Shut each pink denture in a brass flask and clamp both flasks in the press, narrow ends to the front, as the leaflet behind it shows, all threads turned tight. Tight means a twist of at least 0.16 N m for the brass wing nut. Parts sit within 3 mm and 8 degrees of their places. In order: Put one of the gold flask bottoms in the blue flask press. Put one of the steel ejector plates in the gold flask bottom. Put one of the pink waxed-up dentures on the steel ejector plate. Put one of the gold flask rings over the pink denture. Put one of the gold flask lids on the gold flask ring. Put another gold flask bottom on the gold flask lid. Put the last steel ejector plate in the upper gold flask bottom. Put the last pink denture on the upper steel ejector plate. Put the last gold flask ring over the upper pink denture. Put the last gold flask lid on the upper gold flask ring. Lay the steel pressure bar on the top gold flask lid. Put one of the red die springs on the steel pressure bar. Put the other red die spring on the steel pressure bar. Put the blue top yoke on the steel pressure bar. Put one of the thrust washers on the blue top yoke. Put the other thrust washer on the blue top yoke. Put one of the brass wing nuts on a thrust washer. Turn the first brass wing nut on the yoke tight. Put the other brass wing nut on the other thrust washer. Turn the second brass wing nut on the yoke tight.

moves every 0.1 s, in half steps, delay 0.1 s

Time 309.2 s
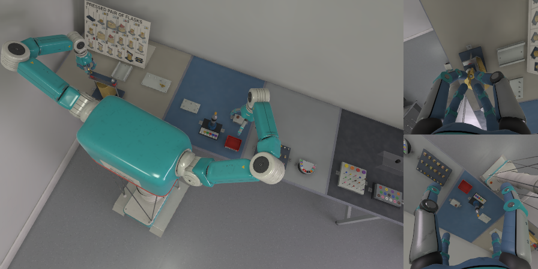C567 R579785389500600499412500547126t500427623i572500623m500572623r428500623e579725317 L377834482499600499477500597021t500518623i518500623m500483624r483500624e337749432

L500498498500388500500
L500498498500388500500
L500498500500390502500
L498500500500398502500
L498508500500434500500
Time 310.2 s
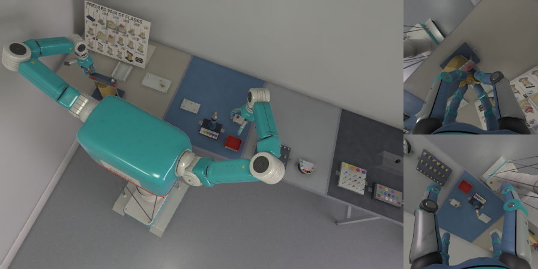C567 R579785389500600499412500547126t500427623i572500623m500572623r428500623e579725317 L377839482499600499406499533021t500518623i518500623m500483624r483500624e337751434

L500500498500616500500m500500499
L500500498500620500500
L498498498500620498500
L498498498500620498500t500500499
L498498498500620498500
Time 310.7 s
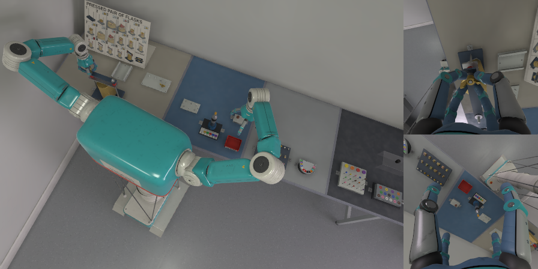C567 R579785389500600499412500547126t500427623i572500623m500572623r428500623e579725317 L377839482499600499485501599022t500518624i518500623m500483623r483500624e337752434

L498498498500620498500
L498498500502620498500t500499500
L498498500502620498500
L498498500500620500500m500499501
L498498500500620500500
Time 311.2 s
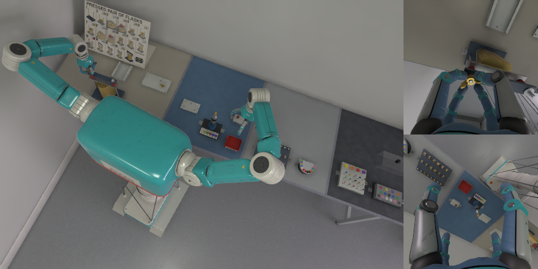C567 R579785389500600499412500547126t500427623i572500623m500572623r428500623e579725317 L377839482499600499582501558022t500518623i518500623m500483623r483500624e337752434

L500498500500620498500
L500498500500620498500
L500498500500618498500
L498498500500620498500
L498498500500620498500t500498500
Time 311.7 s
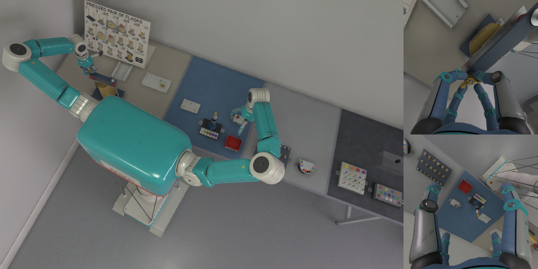C567 R579785389500600499412500547126t500427623i572500623m500572623r428500623e579725317 L377839482499600499588501453023t500518623i518500623m500482623r483500624e337752434

L498498498500620498500
L500498498500620498500t500498499
L498498498500618500500t500498499m500501500
L498498500500620500500
L498498500500614498500
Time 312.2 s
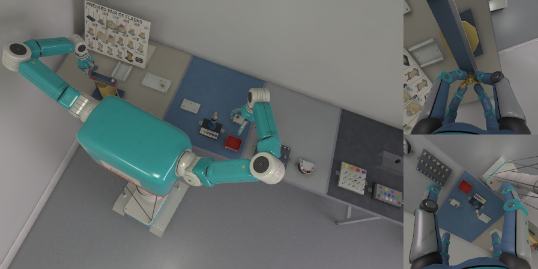C567 R579785389500600499412500547126t500427623i572500623m500572623r428500623e579725317 L377839482498600499498499400022t500517623i518500623m500482624r483500624e337752434

L498498500500572498500
L498498500500526500500
hold
Lt500499499
L500496500500496500500
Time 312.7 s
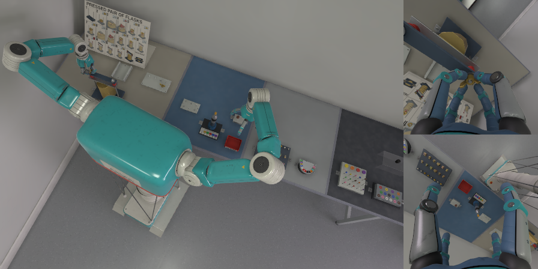C567 R579785389500600499412500547126t500427623i572500623m500572623r428500623e579725317 L377839482498600499456498410021t500517623i518500623m500482624r483500624e337752434

L500488500500478500500
L500480500500456500500
L500476500500436500500
L500476498500420500500t500500501
L500484500500412502500t500501501
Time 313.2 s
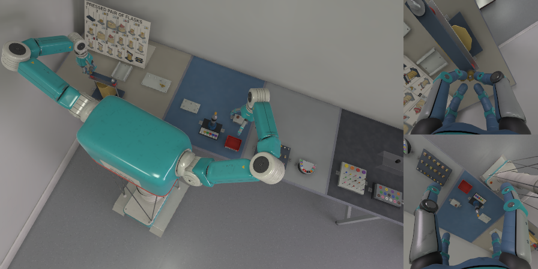C567 R579785389500600499412500547126t500427623i572500623m500572623r428500623e579725317 L377836482499600499492499400020t500516622i518500623m500483624r483500624e337750433

L500494500500408502500
L500498498500408500500
L500498498500406500500
L500498498500406502500
L500498500500406502500e496506500
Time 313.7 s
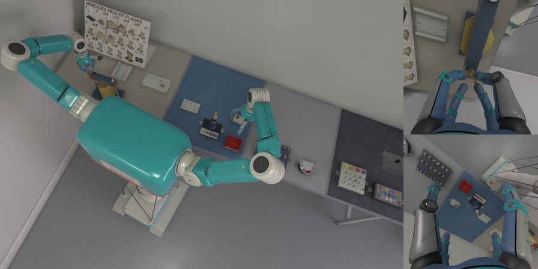C567 R579785389500600499412500547126t500427623i572500623m500572623r428500623e579725317 L377834482499600499570500429021t500517623i518500623m500483624r483500624e338748433

L500498500500408500500
L500500500500414500500
L498508498500446502500
L500518498
L500520498500508500500
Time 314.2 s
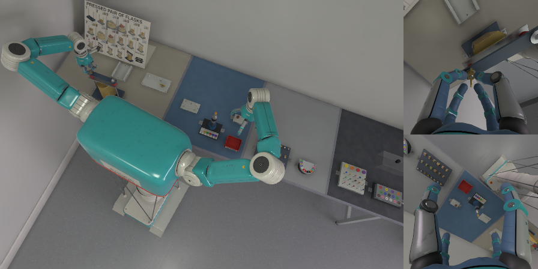C567 R579785389500600499412500547126t500427623i572500623m500572623r428500623e579725317 L377836482498600499599501488021t500517623i518500623m500483624r483500624e337750433

L498516500500520500500
L498510500500516500500
hold
hold
L500496498
L500496498500504500500
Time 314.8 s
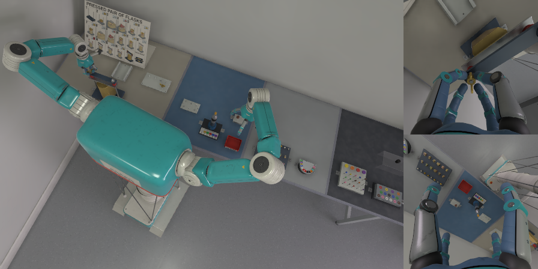C567 R579785389500600499412500547126t500427623i572500623m500572623r428500623e579725317 L377839482498600499598501478021t500517623i518500623m500483624r483500624e337752434

L500496500500528498500
L500498500500554498500
L498498498502568500500
L498498498502570500500
L498498500500570500500
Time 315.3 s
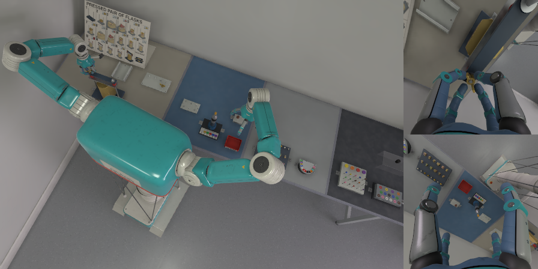C567 R579785389500600499412500547126t500427623i572500623m500572623r428500623e579725317 L377839482499600500581501442021t500517623i518500623m500483624r483500624e337752434

L500498500500566500500
L500498500500554500500i499500500r500500499
L498498500500542498500
L498498500500536498500
L498498500500534500500
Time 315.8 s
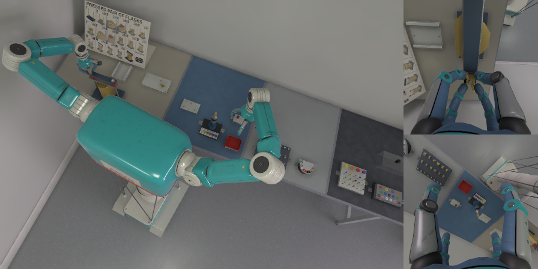C567 R579785389500600499412500547126t500427623i572500623m500572623r428500623e579725317 L377839482499600499542500409021t500517623i518500623m500483624r483500623e337752434

L500498500500534500500
L500498500500536500500i498500499
L500498500500534500500
L500498500500532500500
L498498500500526500500
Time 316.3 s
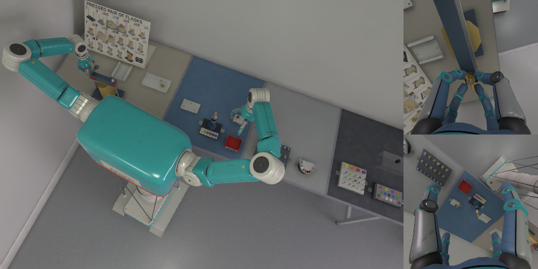C567 R579785389500600499412500547126t500427623i572500623m500572623r428500623e579725317 L377839482499600499512499401021t500517623i518500623m500483624r482500623e337752434

L498498500500518500500i498500499
L498498500500514500500
L500498500500512500500i497500499
L500498500500500500500r501500500
hold
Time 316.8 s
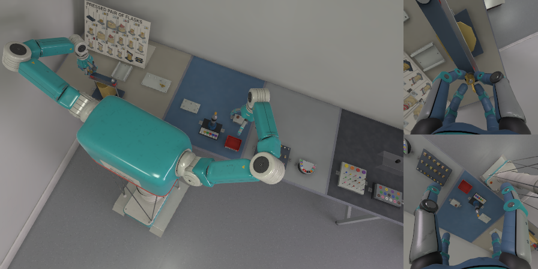C567 R579785389500600499412500547126t500427623i572500623m500572623r428500623e579725317 L377839482499600499499499400021t500517623i518500623m500483624r482500623e337752434

Li497500499
hold
Li497500499
Lt500502500i498500499m500499500r501500500
Lt500507500i504500499m500494500r494500500
Lt500506500i505500499r493500500
Li505500499r492500500
Li505500500r494500500
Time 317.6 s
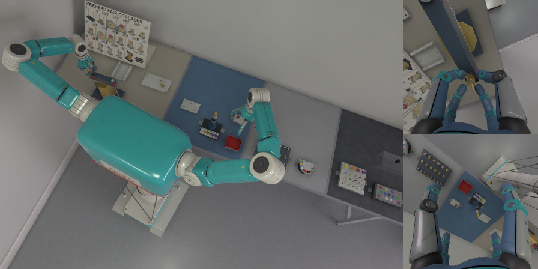C567 R579785389500600499412500547126t500427623i572500623m500572623r428500623e579725317 L377839482499600499501499400030t500522623i520500622m500479623r479500623e337752434

Lr498500500
Li501500501r501500500
L498490498r502500500
L500480498
L506460500500498500500
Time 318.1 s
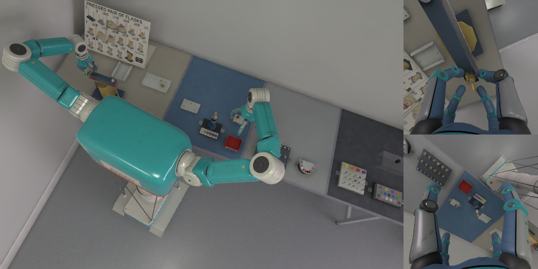C567 R579785389500600499412500547126t500427623i572500623m500572623r428500623e579725317 L377839482499600499501499400033t500524623i524500623m500477624r475500623e337752434

L514440500500494500500
L536444504500488500500
L564470507500484500500
L588508511498476500500
L602540513498466500500
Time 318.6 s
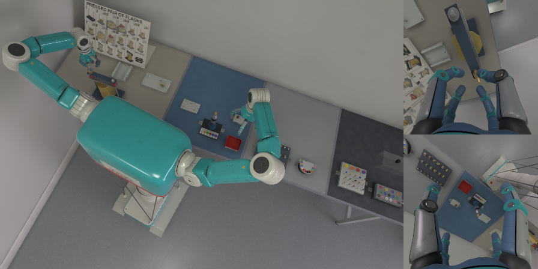C567 R579785388500600499412500547126t500427623i572500623m500572623r428500623e579725317 L385828483499600499508500400033t500524623i524500623m500477624r476500623e337753435

L612556515500454500500
L614558513502444502500
L614558511500434502500
L614560511500426502500
L614560511500422500500
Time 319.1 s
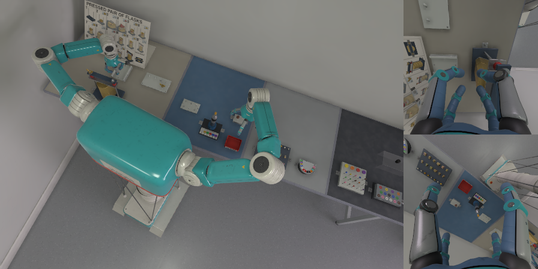C567 R579785389500600499412500547126t500427623i572500623m500572623r428500623e579725317 L415842487498600499552500414033t500524623i524500623m500477624r476500623e350787457

L614560511502420500500
L614558511502424502500
L612558511500432502500
L612558511502442500500
L612558511502454500500
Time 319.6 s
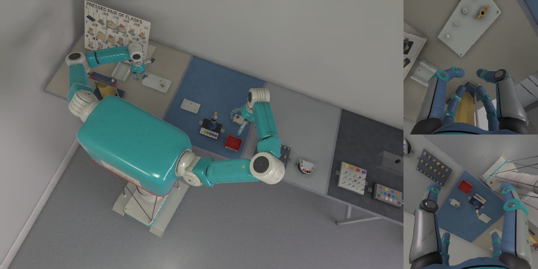C567 R579785389500600499412500547126t500427623i572500623m500572623r428500623e579725317 L445859491498600499595501468033t500524623i524500623m500477624r476500623e379806467

L602554509502466500500
L590546507502476500500
L568534507502484498500
L550524504500490498500
L528514502500494500500
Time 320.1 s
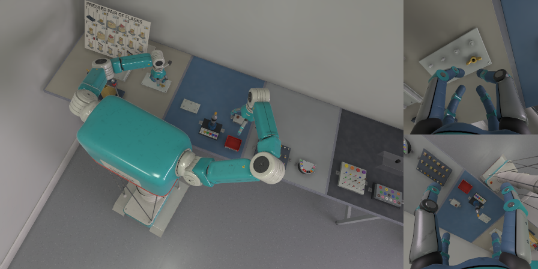C567 R579785389500600499412500547126t500427623i572500623m500572623r428500623e579725317 L471873494498600499600502498033t500524623i524500623m500477624r476500623e406814467

hold
hold
hold
hold
hold
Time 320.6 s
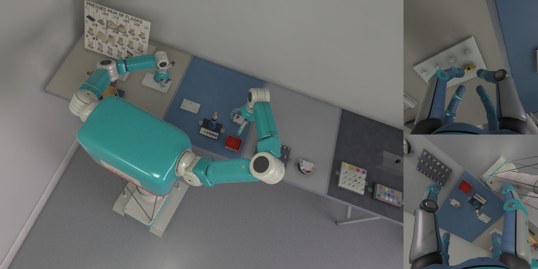C567 R579785389500600499412500547126t500427623i572500623m500572623r428500623e579725317 L475875494498600499600502500033t500524623i524500623m500477624r476500623e410815466

hold
Le498486508
Le496468516
L500496500e500458520
Le500458518
Le504460516
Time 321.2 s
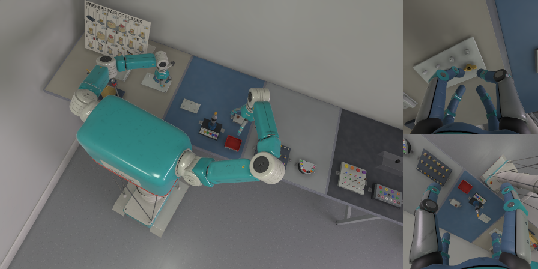C567 R579785389500600499412500547126t500427623i572500623m500572623r428500623e579725317 L475875494498600499600502500033t500524623i524500623m500477624r476500623e410809469

Le502466512
hold
hold
L498516504
L496538508500498500500
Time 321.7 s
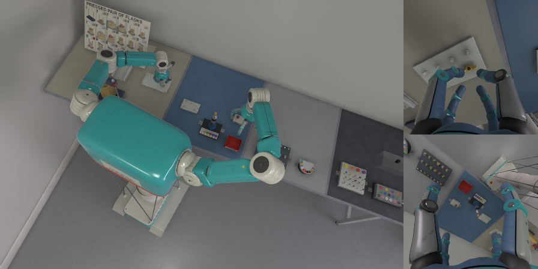C567 R579785389500600499412500547126t500427623i572500623m500572623r428500623e579725317 L475875494499600499600501500033t500524623i524500623m500477624r476500623e410802472

L498546506
L500542500
L498532498
L498522498
L500508500
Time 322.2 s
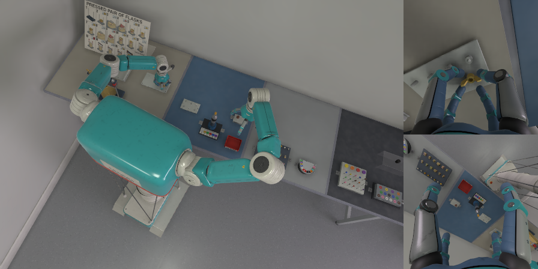C567 R579785389500600499412500547126t500427623i572500623m500572623r428500623e579725317 L474886495498600499600502501033t500524623i524500623m500477624r476500623e413808469

hold
hold
Lt500495500i495500500m500506500r505500500
hold
Lt500495500m500506500r505500500
Lt500495500i495500500m500506500r505500500
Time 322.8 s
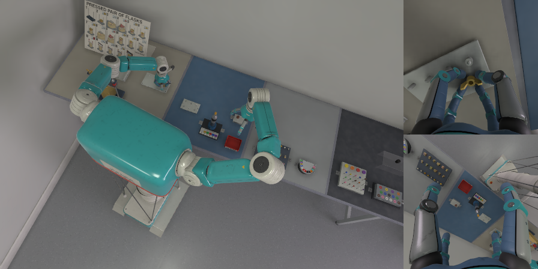C567 R579785389500600499412500547126t500427623i572500623m500572623r428500623e579725317 L474887496498600499600502501025t500519623i520500623m500481624r480500623e414808469

Lt500495500i495500500m500506500r505500500
Lt500495500i495500500m500506500r505500500
Lt500495500i495500500m500506500r505500500
Li495500500r505500500
Lt500500499i495500500m500501499r505500500
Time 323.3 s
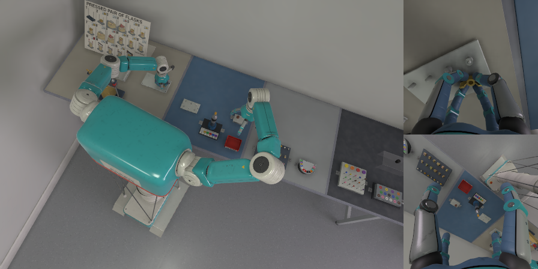C567 R579785389500600499412500547126t500427623i572500623m500572623r428500623e579725317 L474887496498600499600502501013t500513624i514500623m500487624r486500623e414808469

Lt500497499i498500499m500505498r502500499
Lt500492496i492500495m500511494r508500495
Lt500488494i487500492m500517491r514500492
Lt500487493i484500490m500519489r517500490
Li485500491r516500491
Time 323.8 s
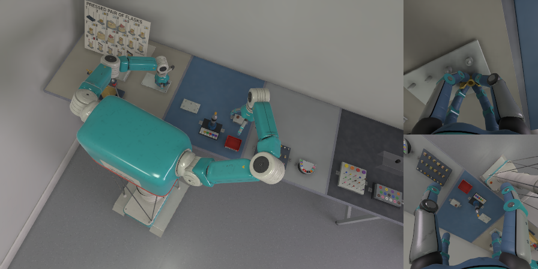C567 R579785389500600499412500547126t500427623i572500623m500572623r428500623e579725317 L474887496498600499600502501011t500512623i512500623m500488624r488500623e414808469

L500492498
L500480500i485500492
L500452500502496500500
L498422500502488500500
L486398494500470500500
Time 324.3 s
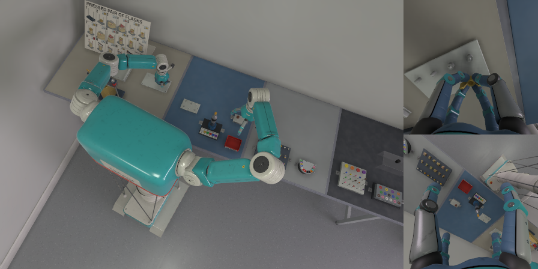C567 R579785389500600499412500547126t500427623i572500623m500572623r428500623e579725317 L474881496498600500600502503010t500512623i512500622m500488623r488500623e412806470

L464384488500446500500
L444396480500424502500
L430420473500410502500
L426444469500402502500
L430458471500400502500
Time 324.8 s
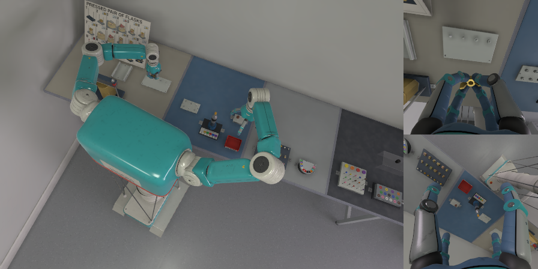C567 R579785389500600499412500547126t500427623i572500623m500572623r428500623e579725317 L462856491499600500579501561010t500512623i512500622m500488623r488500623e396794475

L436464475500398502500
L440466478500400502500
L442468478500400502500
L442468478500400500500
L440468476500400500500
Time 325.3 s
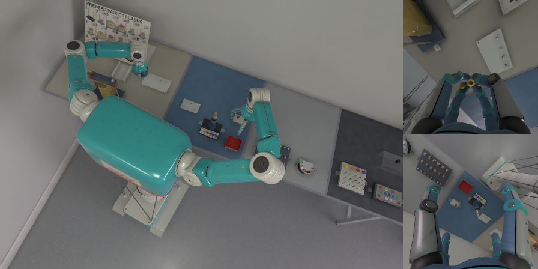C567 R579785389500600499412500547126t500427623i572500623m500572623r428500623e579725317 L445847484499600500497500600010t500512623i512500622m500488623r488500623e377789472

L436464473500400502500
L428460473498400502500
L418456469498400502500
L410452465500408502500
L410450463500428502500e423424437
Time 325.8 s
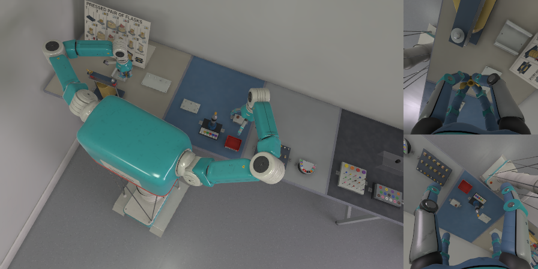C567 R579785389500600499412500547126t500427623i572500623m500572623r428500623e579725317 L425837477499600499419499558010t500512623i512500622m500488623r488500623e358781463

L424456469500450500500
L444468478500468500500
L466480486498482500500
L486490496
hold
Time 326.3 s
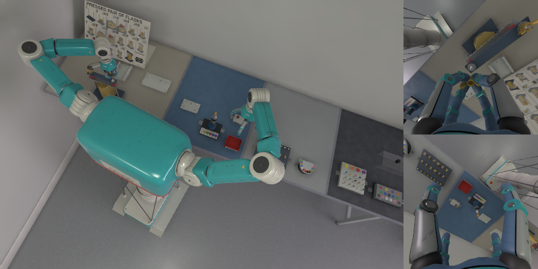C567 R579785389500600499412500547126t500427623i572500623m500572623r428500623e579725317 L410828470499600499403499526010t500512623i512500622m500488623r488500623e343765449

L500498500
hold
L500508498
L498526500
L498534502
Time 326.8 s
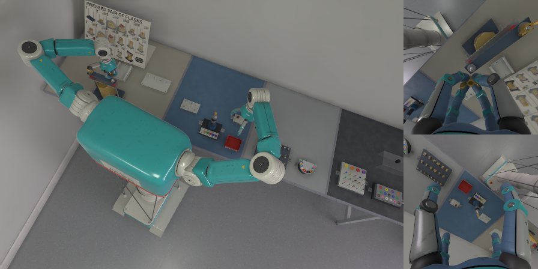C567 R579785389500600499412500547126t500427623i572500623m500572623r428500623e579725317 L410830470499600499403499526010t500512623i512500622m500488623r488500623e343765449

L500532502
L500526500
L498516498
L498508498
L500506500502500500500
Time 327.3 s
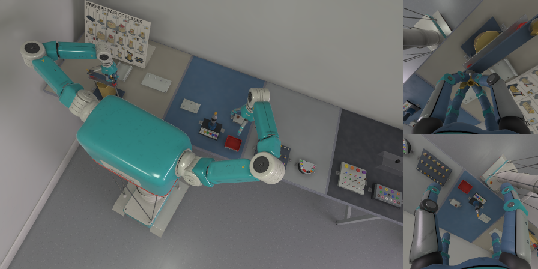C567 R579785389500600499412500547126t500427623i572500623m500572623r428500623e579725317 L410837471499600499403499526010t500512623i512500622m500488623r488500623e343768450

L500506500
L500506498
L500506500
L500506500
L500504500
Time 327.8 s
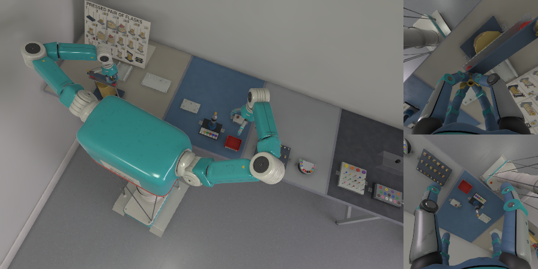C567 R579785389500600499412500547126t500427623i572500623m500572623r428500623e579725317 L410839471499600499404499526010t500512623i512500623m500488623r488500623e343770450

hold
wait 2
L500502500500524500500
L500502500500552500500
L500502500498582500500
L500502500498606498500
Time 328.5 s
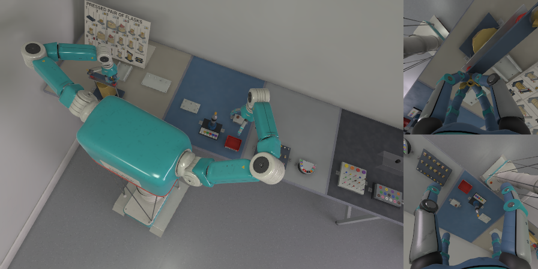C567 R579785389500600499412500547126t500427623i572500623m500572623r428500623e579725317 L410839471499600500410499543010t500512623i512500623m500489623r489500622e343770450

L500502500500616498500
L500502500500618498500
L500502500500620498500
L500502500500620498500
L500502500500620498500e504496502
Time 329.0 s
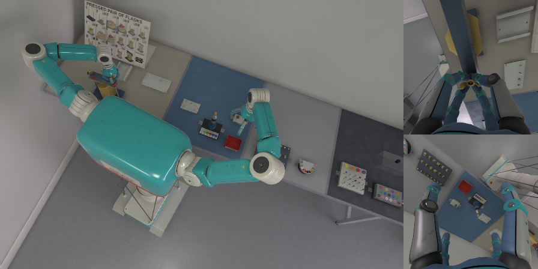C567 R579785389500600499412500547126t500427623i572500623m500572623r428500623e579725317 L410840471499600499490500600010t500512623i512500623m500488623r489500622e343770450

L498502500500620498500
L498502500500618498500
L500502500500618500500
L498502502500620500500
L498502502498622498500
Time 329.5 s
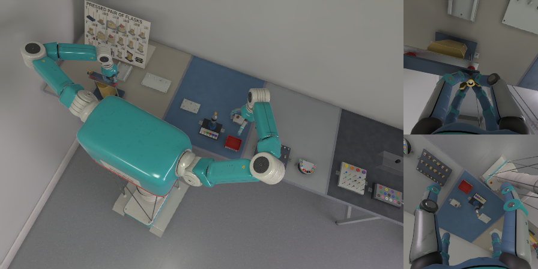C567 R579785389500600499412500547126t500427623i572500623m500572623r428500623e579725317 L409840471499600500584501555010t500512623i512500622m500488623r488500622e343769450

L498502502498620498500
L500502502500620498500
L500502502500618498500
L500502502500618498500e502498502
L500502502500620498500
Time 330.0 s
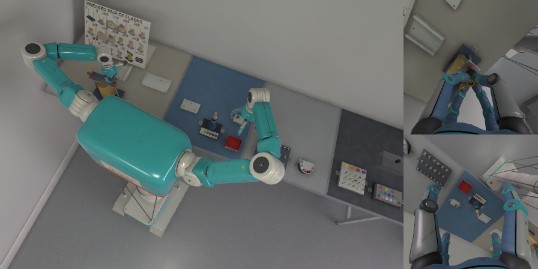C567 R579785389500600499412500547126t500427623i572500623m500572623r428500623e579725317 L409840471499600499587501450010t500512623i512500622m500489623r488500623e343770450

L500502502500620498500
L500502502500618500500
L500502502500620500500m500517491
L500502502500620498500
L500502502498620498500
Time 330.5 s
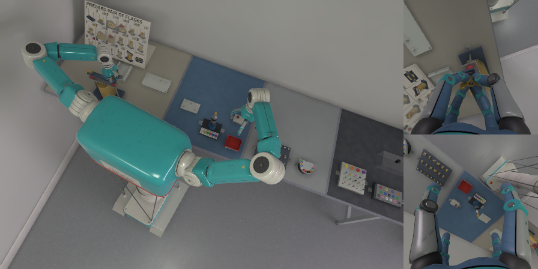C567 R579785389500600499412500547126t500427623i572500623m500572623r428500623e579725317 L409840471498600500496500400010t500512623i512500622m500489623r488500622e344770451

L500502502498618498500
L500502502500610498500e500496500
L500502500500572498500
L500502500500528500500
L500502502
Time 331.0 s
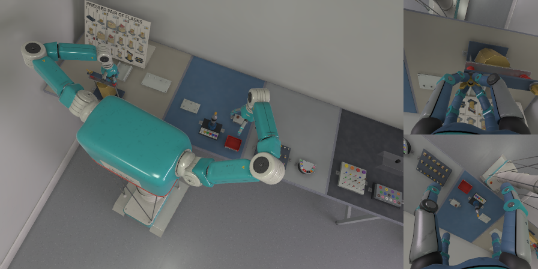C567 R579785388500600499412500547126t500427623i572500623m500572623r428500623e579725317 L410840471499600499416499445010t500512623i512500623m500489623r488500622e344769450

hold
L500498500
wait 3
L500498500
hold
hold
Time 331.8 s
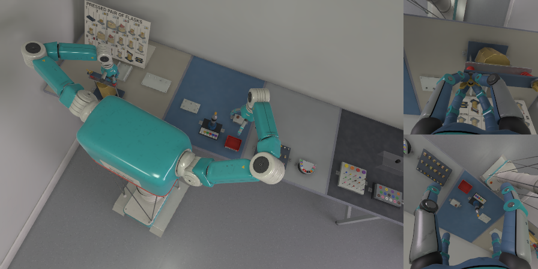C567 R579785389500600499412500547126t500427623i572500623m500572623r428500623e579725317 L410840471499600499415499448010t500512623i512500623m500489623r488500622e344769450

hold
Lm501516491r514501492
Lt500494497i493500496m500508496r507500496
Lt500501500i501500500m500500501r500500501
Lt500502500i502500500m500498500r499500500
Lt500503500i502500500m500497500r497500500
Lt500503499i503500499m500496499r496500499
Lt500503500i503500500
Li502500500r498500500
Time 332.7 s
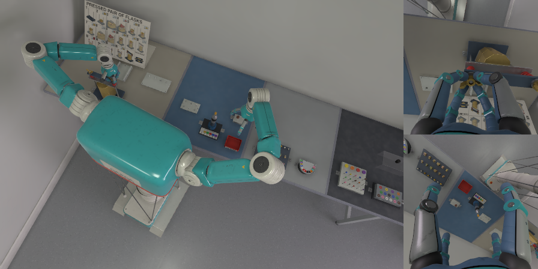C567 R579785389500600499412500547126t500427623i572500623m500572623r428500623e579725317 L410840471499600499415499448018t500516623i515500622m500485623r485500623e344769451

Lt500501500
L500490498m500498500
L500476500
L498470500500494500500m500499500r499500500
L498470500500484500500
L500478500500456500500
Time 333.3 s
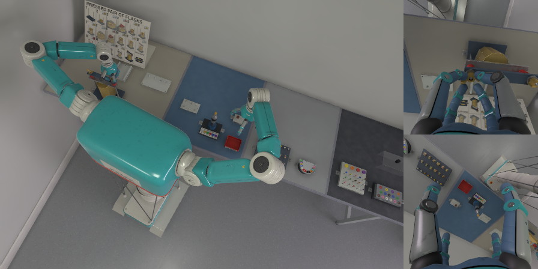C567 R579785389500600499412500547126t500427623i572500623m500572623r428500623e579725317 L410836471499600499416499446022t500518623i516500623m500482623r483500623e343767450

L500490498500420502500i501500501
L500496498500394502500
L500498498500386502500
L500498498500386502500
L500498500500388502500
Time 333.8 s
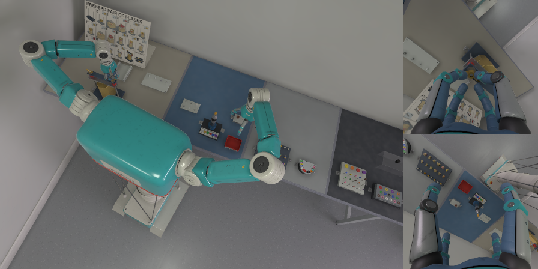C567 R579785389500600499412500547126t500427623i572500623m500572623r428500623e579725317 L410834471499600499475499403022t500518623i518500623m500482623r483500623e343767450

L498498500502386502500
L498498500502386502500
L500498498500386502500
L500498498500386500500e504492500
L500498500502386502500
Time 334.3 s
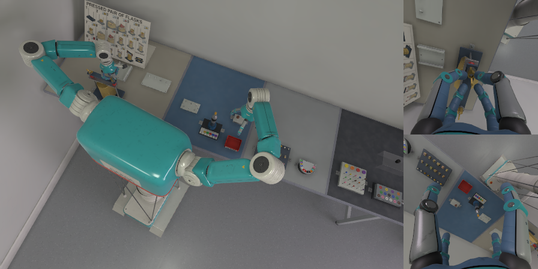C567 R579785389500600499412500547126t500427623i572500623m500572623r428500623e579725317 L410834471498600499571500430022t500518623i518500624m500482623r483500623e343767450

L500498500502386502500
L500498498500386502500
L498498498500386502500
L498498498500386502500
L500498498502386502500
